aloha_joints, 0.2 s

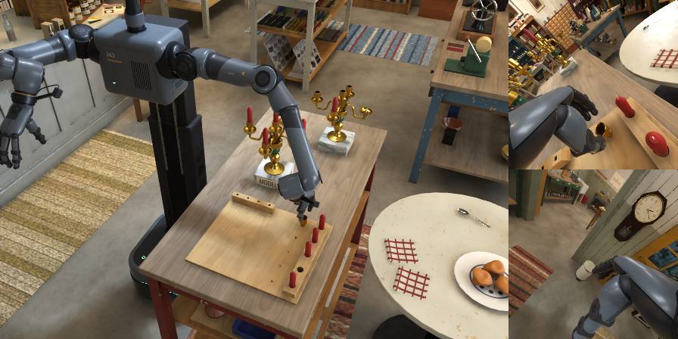R joints 79 45 -47 90 -123 91 -127, 606 -26 424, 0 0 -100, 100 0 0, 96, tips 17 -13 122, 29 106 123, 6 107 125, -18 107 121. L joints 11 96 -66 62 -78 75 -37, 198 692 76, 1 0 -100, 100 -10 1, 41, tips 17 -18 124, 26 -76 125, 6 -76 125, -13 -41 66. Torso joints 795. Base. Camera 1327 961 1205, -72 -29 -63, -38 93 0
[0.198, 1.674, -1.149, 1.075, -1.367, 1.315, -0.639, 0.43, 0.017, -0.018, 0.124, 0.026, -0.076, 0.125, 0.006, -0.076, 0.125, -0.013, -0.041, 0.066, 1.380, 0.781, -0.827, 1.565, -2.145, 1.593, -2.218, 1.00, 0.017, -0.013, 0.122, 0.029, 0.106, 0.123, 0.006, 0.107, 0.125, -0.018, 0.107, 0.121, 0.795, 0.000, 0.000, 0.000]

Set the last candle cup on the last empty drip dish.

[0.210, 1.619, -1.154, 1.028, -1.397, 1.309, -0.628, 0.43, 0.017, -0.018, 0.123, 0.026, -0.075, 0.125, 0.006, -0.076, 0.125, -0.013, -0.040, 0.067, 1.379, 0.782, -0.827, 1.566, -2.144, 1.593, -2.218, 1.00, 0.017, -0.013, 0.122, 0.029, 0.106, 0.124, 0.006, 0.107, 0.125, -0.018, 0.107, 0.121, 0.795, 0.000, 0.000, 0.000]
